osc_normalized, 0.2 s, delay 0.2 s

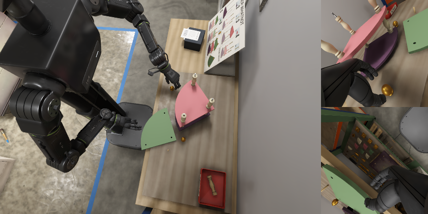R 252 -134 14, 100 -1 9, 9 0 -100, 29, tips 13 19 104, 20 60 105, 5 61 105, -8 33 55, -18 33 50. L 411 131 72, 0 0 -100, -88 47 0, 42, tips 12 -12 104, 20 -67 106, 5 -67 105, -8 -34 55, -18 -33 50. Base. Camera 491 -308 941, -14 32 -94, 98 17 -8

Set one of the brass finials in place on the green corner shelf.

[0.086, -0.002, 0.003, 0.000, 0.000, 0.000, 0.55, -0.006, -0.021, 0.015, 0.006, -0.003, 0.005, 0.000, -0.004, 0.013, -0.001, 0.000, 0.006, 0.000, 0.000, 0.006, 0.000, 0.000, 0.000, 0.000, 0.000, 0.000, -0.06, 0.000, 0.000, 0.000, 0.000, 0.000, 0.000, 0.000, 0.000, 0.000, 0.000, 0.000, 0.000, 0.000, 0.000, 0.000, 0.000, 0.000, 0.000]
